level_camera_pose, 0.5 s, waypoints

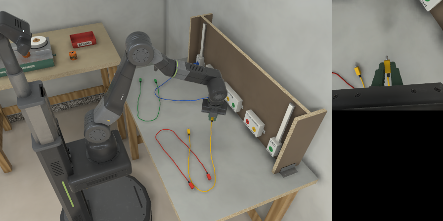R 227 981 993, 5 97 24, 98 0 -19, 12. Base. Camera 1902, 0 68 73, 100 0 0
R557745498505597524598500481012 B500500500

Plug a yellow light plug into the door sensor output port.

R580744485519597513559500419000
